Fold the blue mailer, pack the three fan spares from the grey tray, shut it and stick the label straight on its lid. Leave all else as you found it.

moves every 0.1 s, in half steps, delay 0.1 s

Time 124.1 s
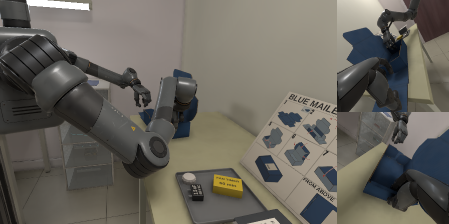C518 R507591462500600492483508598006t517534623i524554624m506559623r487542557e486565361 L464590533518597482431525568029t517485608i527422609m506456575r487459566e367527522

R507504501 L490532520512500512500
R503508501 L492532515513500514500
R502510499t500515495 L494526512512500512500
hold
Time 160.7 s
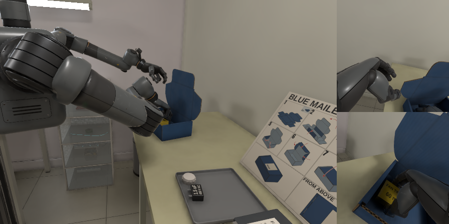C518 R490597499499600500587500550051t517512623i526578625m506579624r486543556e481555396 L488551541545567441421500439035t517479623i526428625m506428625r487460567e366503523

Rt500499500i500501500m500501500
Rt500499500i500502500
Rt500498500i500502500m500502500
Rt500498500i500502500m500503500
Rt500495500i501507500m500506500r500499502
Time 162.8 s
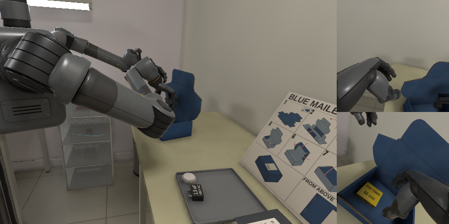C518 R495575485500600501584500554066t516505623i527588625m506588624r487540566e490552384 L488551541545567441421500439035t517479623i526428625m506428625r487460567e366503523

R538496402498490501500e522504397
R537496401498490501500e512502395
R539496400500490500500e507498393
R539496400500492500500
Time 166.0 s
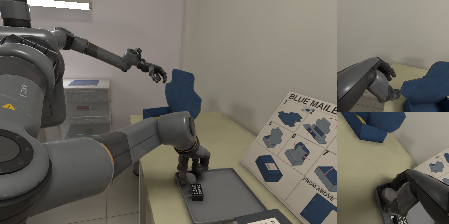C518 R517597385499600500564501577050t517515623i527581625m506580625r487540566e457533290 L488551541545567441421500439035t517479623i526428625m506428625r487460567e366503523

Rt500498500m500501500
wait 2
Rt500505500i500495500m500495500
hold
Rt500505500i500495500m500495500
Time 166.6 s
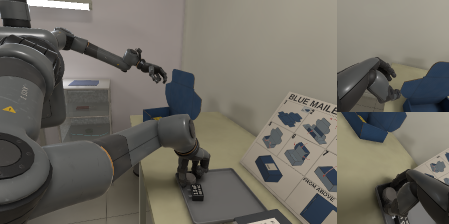C518 R517598385499600500564500577049t517514623i526579625m506579625r487540566e457533290 L488551541545567441421500439035t517479623i526428625m506428625r487460567e366503523

Rt500504500i499494500m500495500
Rt500504500i499494500m500495500
Ri499494500m500495500
Rt500499500i500499500m500495500
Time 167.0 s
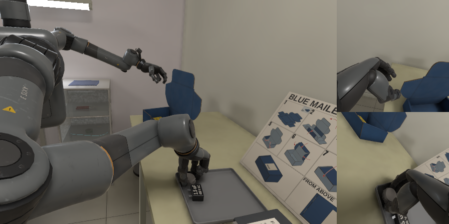C518 R517598385499600500564500577037t517520624i526573625m506572625r487540566e457533290 L488551541545567441421500439035t517479623i526428625m506428625r487460567e366503523

Rm500495500
Rm500495500
Rm500495500
Rt500503500i500497500m500499500
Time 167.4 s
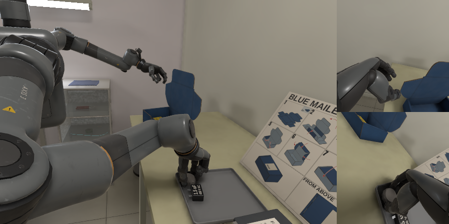C518 R517598385499600500564500577035t517518624i526572625m506567625r487540566e457533290 L488551541545567441421500439035t517479623i526428625m506428625r487460567e366503523

Rt500507499i500495499m500499499r500500499
Rt500511498i500494498m500498498r500500497
Rt501512498i500494498m500496498
Ri499494499m500495498r500500497
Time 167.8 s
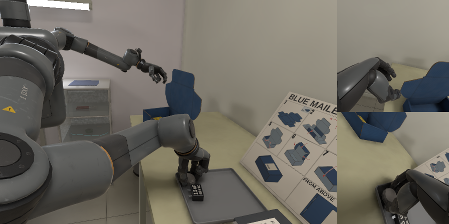C518 R517598385499600500564500577032t516520623i526571624m506566624r487540565e457533290 L488551541545567441421500439035t517479623i526428625m506428625r487460567e366503523

Rr500500497
hold
Rr500500497
hold
Rr500501497
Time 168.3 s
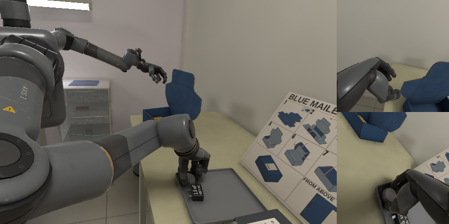C518 R517598385499600500564500577031t517520623i526571625m506565624r487540560e457533290 L488551541545567441421500439035t517479623i526428625m506428625r487460567e366503523

hold
R500498500
R500492500m500496499r500501498
R500482500
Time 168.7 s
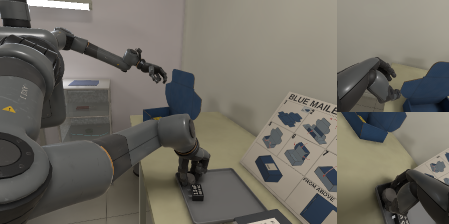C518 R517597385499600500564501577031t517520623i526571625m506565624r487541558e457533290 L488551541545567441421500439035t517479623i526428625m506428625r487460567e366503523

R500476500
R500478500
hold
hold
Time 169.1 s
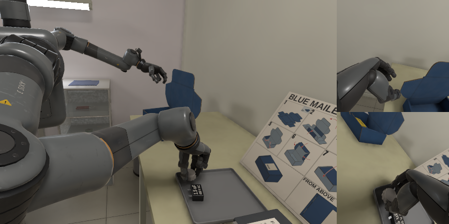C518 R517593385499600500564500577031t517520623i526571625m506565624r487542556e457531289 L488551541545567441421500439035t517479623i526428625m506428625r487460567e366503523

R500500500
hold
R498488510500502500500
R497468526500504500500
R495458551500506500500
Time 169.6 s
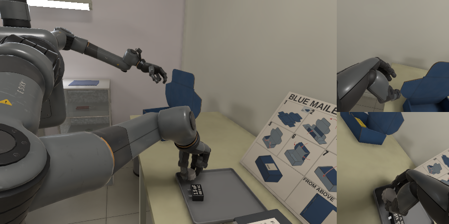C518 R517592385499600500565501576031t517520623i526571625m506565624r487542556e457531289 L488551541545567441421500439035t517479623i526428625m506428625r487460567e366503523

R493464579501508502500
R492468595500510500500
R492468599502512499500
R490468600502512499500
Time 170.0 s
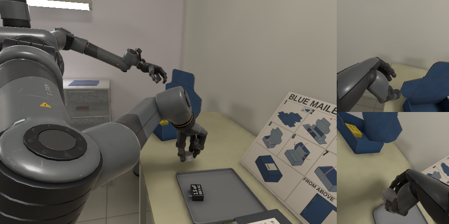C518 R516585400499600500569501572031t517520623i526571625m506565624r487542556e470535297 L488551541545567441421500439035t517479623i526428625m506428625r487460567e366503523

R491468597500510500500
R489468598500510500500
R489470598502510499500
R486476597502510499500
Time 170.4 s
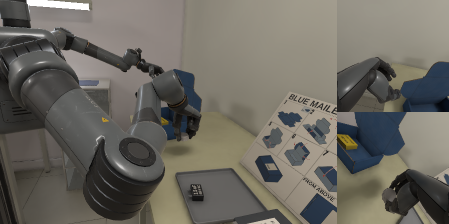C518 R514578422499600500575501566031t517520623i526571625m506565624r487542556e485546317 L488551541545567441421500439035t517479623i526428625m506428625r487460567e366502523

R482482597502510499500
R477488595500510500500
R472496591500508500500
R470502590502508499500
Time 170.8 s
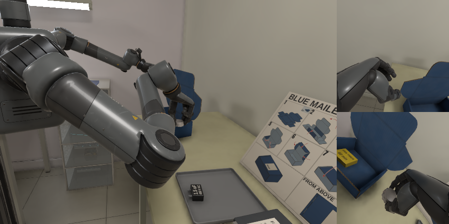C518 R510574443499600500580501560031t517520623i526571625m506565624r487542556e493552341 L488551541545567441421500439035t517479623i526428625m506428625r487460567e366502523

R467504589502508499500
R464506588502508499500
R465506590500508500500
R465506590500508500500e489492594
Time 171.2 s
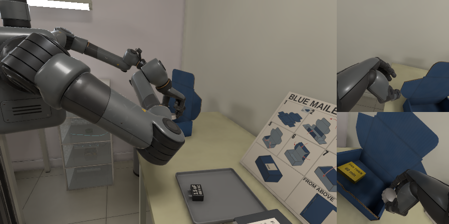C518 R503575463499600500583501555031t517520623i526571625m506565624r487542556e494555363 L488551541545567441421500439035t517479623i526428625m506428625r487460567e366503523

R465506590502508499500e483488590
R473504568502506499500e483490568
R488502530
hold
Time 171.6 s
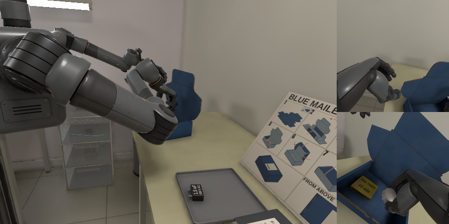C518 R496576481500600499586501550031t517520623i526571625m506565624r487542556e491552382 L488551541545567441421500439035t517479623i526428625m506428625r487460567e366503523

hold
hold
hold
R501536502501502502500
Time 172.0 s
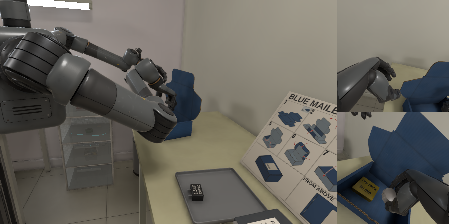C518 R496576482500600500586500550031t517520623i526571625m506565624r487542556e491552382 L488551541545567441421500439035t517479623i526428625m506428625r487460567e366503523

R501572502
R502584499
R502574499
R500556500e494512492
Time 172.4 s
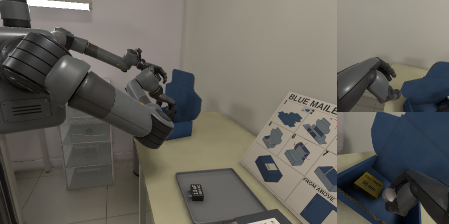C518 R496588482499600500587501549031t517520623i526571625m506565624r487542556e488557380 L488551541545567441421500439035t517479623i526428625m506428625r487460567e366503523

R498538501
R500518500
R499506498
hold
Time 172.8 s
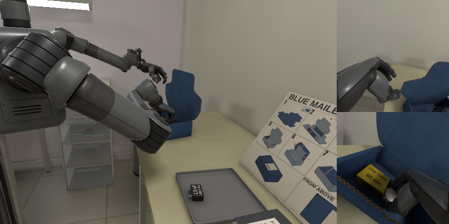C518 R496598482499600500587501549031t517520623i526571625m506565624r487542556e487559379 L488551541545567441421500439035t517479623i526428625m506428625r487460567e366503523

hold
Rt501508499i500495499m500497499r500501500
Rt500503500i500498500m500499500r500501500
Rt500499500i500501500m500501500r500499500
Rt500499500i500502500r500499500
Rt500498500i500502500m500502500
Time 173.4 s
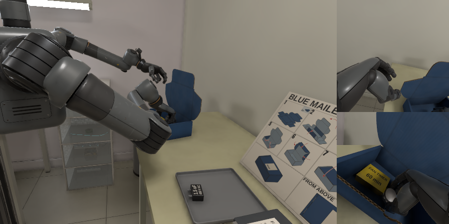C518 R496597482499600500587501550034t516519624i526572625m506566625r487542556e487559379 L488551541545567441421500439035t517479623i526428625m506428625r487460567e366503523

Rt500498500i500502500m500503500
Rt500495500i501505500m500507500r500500502
Rt500490500i501510500m500515500r500499505
Rt500486500i501514500m500519500r500498506
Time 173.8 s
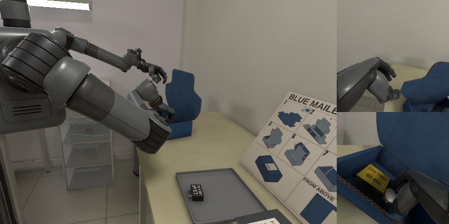C518 R496597482499600500587501550042t516515624i526576625m506571625r487542557e487559379 L488551541545567441421500439035t517479623i526428625m506428625r487460567e366503523

Rt500486500i501514500m500518500r500498506
Rt500492500r500500505
Rr500500504
hold
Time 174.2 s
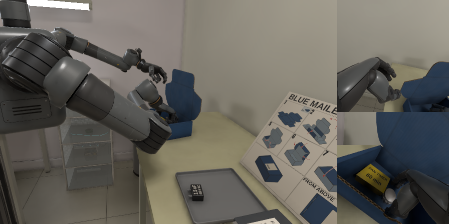C518 R496597482499600500587501550074t516501624i528591625m506591625r487540565e487559379 L488551541545567441421500439035t517479623i526428625m506428625r487460567e366503523

hold
R500496500
R500476500
R500454500
R499430498
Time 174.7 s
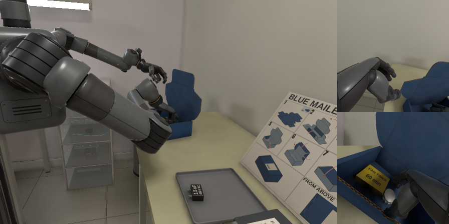C518 R496595482499600501587501550074t516501624i528591625m506592625r487540566e487558379 L488551541545567441421500439035t517479623i526428625m506428625r487460567e366503523

R502414495
R508422479499492498500e523474489
R516440459499484498500
R525464435500474500500
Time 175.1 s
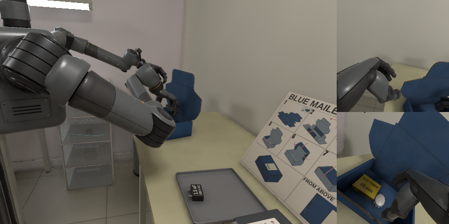C518 R496579480499600500586500551074t516501624i528591625m506592625r487540566e491554379 L487551541545567441421500439035t517479623i526428625m506428625r487460567e366503523

R529486416499466503500
R531494408498464501500
R533494407500464500500
R533494407500464500500e502476379
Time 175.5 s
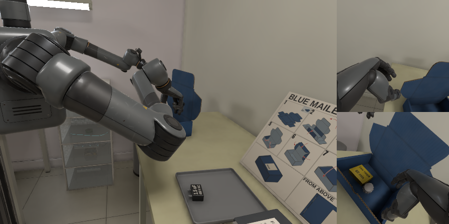C518 R502574464499600500572501570074t516501624i528591625m506592625r487540566e495553359 L488551541545567441421500439035t517479623i526428625m506428625r487460567e366503523

R531496408500464500500
R531496408500466500500
R530500404498468501500
R524504402498470501500
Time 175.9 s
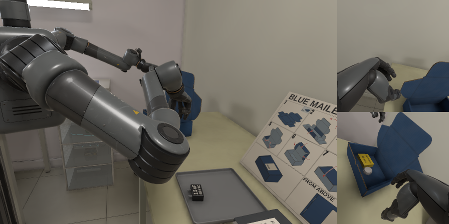C518 R509573443499600501550500586074t516501624i528591625m506592625r487540566e494547333 L488551541545567441421500439035t517479623i526428625m506428625r487460567e366503523

R522508401500472500500
R518514398500474500500
R515518397498478501500
R513520396498480501500
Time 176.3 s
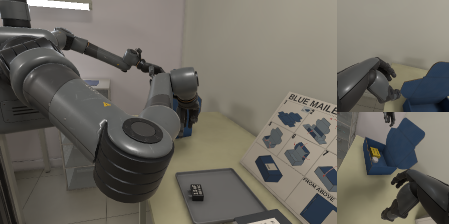C518 R514575421499600501531499595074t516501624i528592625m506592625r487540566e485536311 L488551541545567441421500439035t517479623i526428625m506428625r487460567e366503523

R511518397498480501500
R509518398498480501500e444438447
R510520400498480501500e444470458
R512520399498480501500
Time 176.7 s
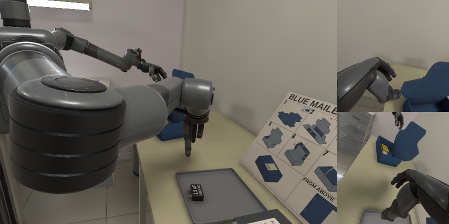C518 R517579399499600501516499599074t516501624i528592625m506592625r487540566e473520296 L488551541545567441421500439035t517479623i526428625m506428625r487460567e366502523

R512520399499480503500
R512520399499482503500
R509520407498484501500
R506514442498488501500
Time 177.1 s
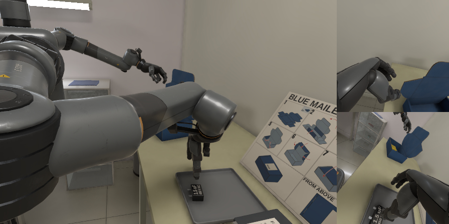C518 R519583377499600501501499600074t516501624i528592625m506592625r487540566e461524290 L488551541545567441421500439035t517479623i526428625m506428625r487460567e366502523

R501506479
hold
hold
R499518498498504501500t501502500i500499500m500497500
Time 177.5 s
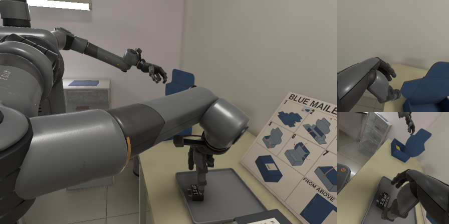C518 R520585370499600501496499600074t516501624i528592625m506592625r487540566e457527288 L488551541545567441421500439035t517479623i526428625m506428625r487460567e366502523

R498536496500506500500t501505500i500497500m500495500
R498548496500504500500i500496500m500495500e500502500
R499548498500502500500t500505500i500496500m500495500e504506503
R500540500t500504500i500496500m500495500e504508503
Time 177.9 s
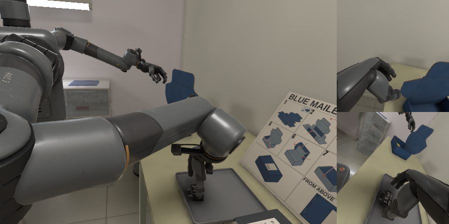C518 R519591369499600501499499600067t517505624i527589625m506588625r487540566e457527289 L488551541545567441421500439035t517479623i526428625m506428625r487460567e366502523

R500530500t500504500i500496500m500495500
R500516500t500504500i500496500m500495500
Rt500504500i500496500m500495500
Rt500504500i500496500m500495500
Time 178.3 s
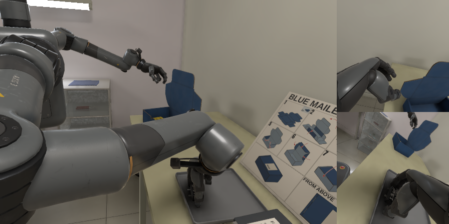C518 R519598370499600501499499600058t517509624i527584625m506582625r487540566e458529289 L488551541545567441421500439035t517479623i526428625m506428625r487460567e366503523

Rt500504500i500496500m500495500
R500502500t500504500i500495500m500495500
Rt500504500i500495500m500495500
Rt500504500i500495500m500495500
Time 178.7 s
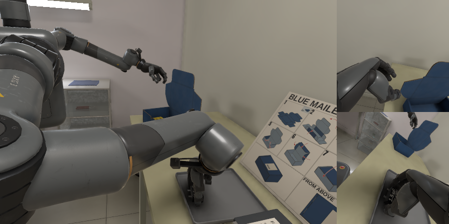C518 R519598370499600500499500600049t517513624i527580625m506576625r487540566e458529289 L488551541545567441421500439035t517479623i526428625m506428625r487460567e366503523

Rt499500500i499494500m500499500
Ri499494500
Ri499494500
Rt500501500i500498500
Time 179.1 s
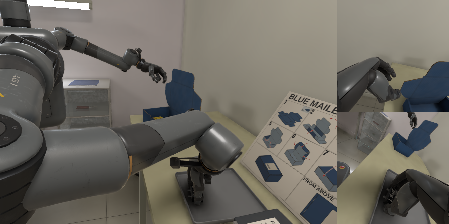C518 R519598370499600501499499600046t517513624i526575625m506574625r487540566e458529289 L487551541545567441421500439035t517479623i526428625m506428625r487460567e366503523

Rt501506499i500497499m500497499
Rt501511499i500496499m500495499r500500498
Rt501513499i500494499m500494499r500500497
R499498498t501511499
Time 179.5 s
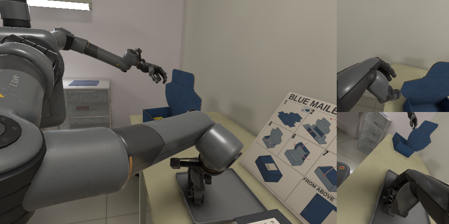C518 R519598370499600501499499600044t517514623i526574625m506574625r487540566e458529289 L488551541545567441421500439035t517479623i526428625m506428625r487460567e366503523

R500476500t501512499i499492499r500500497
R500454509500502500500m500494498r500500497
R496450533500510500500
R492458562500518500500r500500497
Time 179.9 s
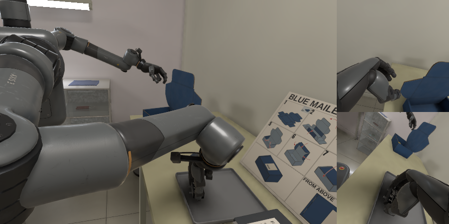C518 R519593370499600501500499600043t517514624i526573625m506573625r487540562e458528289 L488551541545567441421500439035t517479623i526428625m506428625r487460567e366503523

R490466582500522500500
R489474594500524500500
R487476599500526500500i500494499r500501498
R486476602500528500500
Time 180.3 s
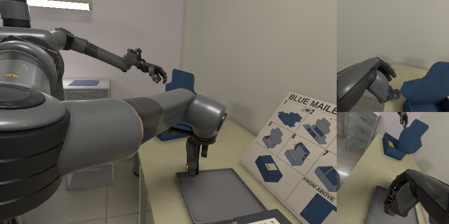C518 R518585386498600500515500599043t517514624i526573625m506573624r487540559e465521292 L488551541545567441421500439035t517479623i526428625m506428625r487460567e366503523

R487476599502528499500
R488474601502528499500r500501499
R488476601502528499500
R486476602502528499500
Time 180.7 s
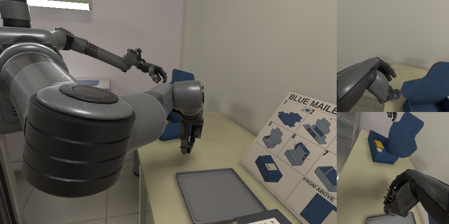C518 R515580408498600500535501594043t517514624i526573625m506573624r487541558e478526301 L488551541545567441421500439035t517479623i526428625m506428625r487460567e366503523

R486478602502528499500m500495499r500501499
R485480600502526499500
R483486599500528500500
R482490597500530500500
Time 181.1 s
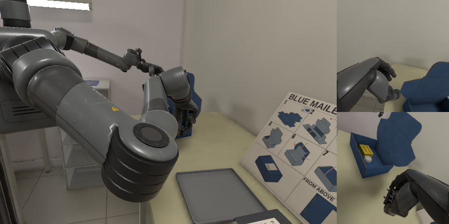C518 R512576430498600500554501584043t517514624i526573625m506573625r486542557e489543320 L488551541545567441421500439035t517479623i526428625m506428625r487460567e366502523

R484496596502530499500
R483502594502530499500
R480506594500530500500
R480506594500530500500
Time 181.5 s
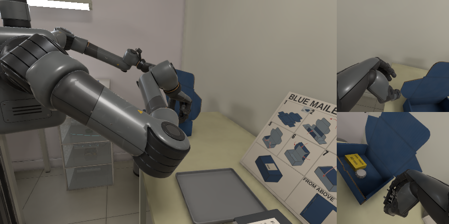C518 R508575452498600500571501570043t517514624i526573625m506573625r486543556e495551346 L488551541545567441421500439035t517479623i526428625m506428625r487460567e366503523

R482508593499532498500
R483508586501530497500
R488504554502518499500
hold
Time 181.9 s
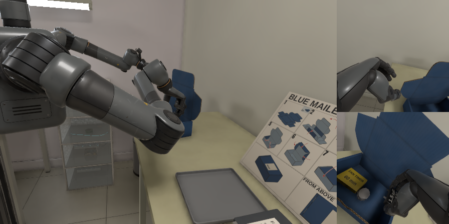C518 R504576472499600500586501551043t517514624i526573625m506573625r486543556e494552371 L488551541545567441421500439035t517479623i526428625m506428625r487460567e366503523

R501500497
hold
hold
hold
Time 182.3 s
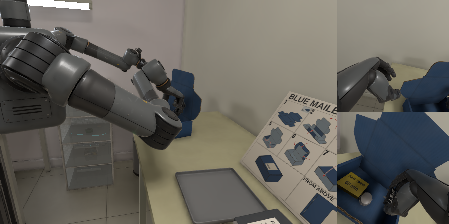C518 R504576474499600500587501549043t517514624i526573625m506573625r486543556e493552374 L488551541545567441421500439035t517479623i526428625m506428625r487460567e366503523

R501536502
R502570499499498498500e491518486
R501582497e489520485
R500574500e488520488
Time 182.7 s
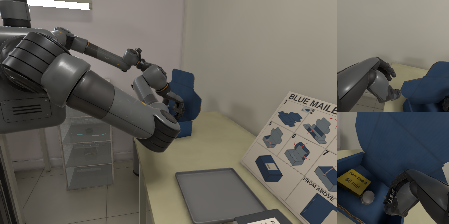C518 R504584474500600500587501550043t517514624i526573625m506573625r486543556e492554373 L488551541545567441421500439035t517479623i526428625m506428625r487460567e366503523

R498558501e489516492
R500538500
R499518498
hold
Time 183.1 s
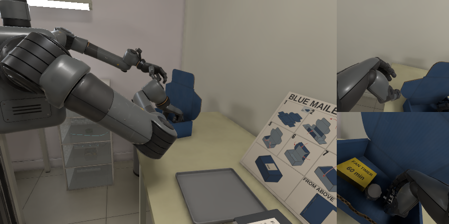C518 R504597474500600500587500550043t517514624i526573625m506573625r486543556e490558371 L488551541545567441421500439035t517479623i526428625m506428625r487460567e366502523

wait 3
R500500500t501509499i500495499m500496499
Rt500503500i500498500m500499500
Rt500499500i500501500m500501500
Rt500499500
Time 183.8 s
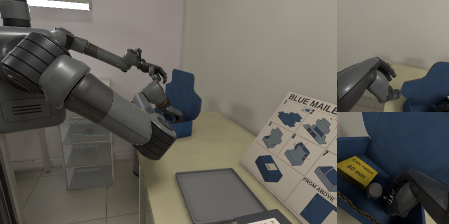C518 R504598474500600500587500550044t516513624i526573625m506573625r486543556e490558371 L488551541545567441421500439035t517479623i526428625m506428625r487460567e366502523

Rt500498500i500502500m500502500
Rt500498500i500503500m500503500
Rt500495500i501507500m500507500r500499502
Rt500496500i501508500m500508500r500499505
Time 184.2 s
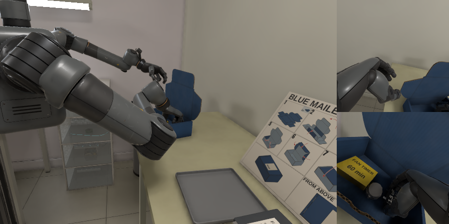C518 R504597474500600500587500550049t516511624i526576625m506576625r486543556e490558371 L488551541545567441421500439035t517479623i526428625m506428625r487460567e366502523

Rt500499500r500499505
Rt500502500r500499505
Rr500499505
Rr500499505
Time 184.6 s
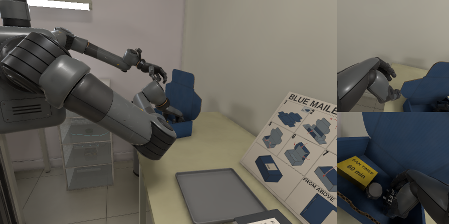C518 R504597474500600500587500550058t516509624i527583625m506583625r487541562e490558371 L488551541545567441421500439035t517479623i526428625m506428625r487460567e366502523

R502496499
R502476499
R500450500
R498422501
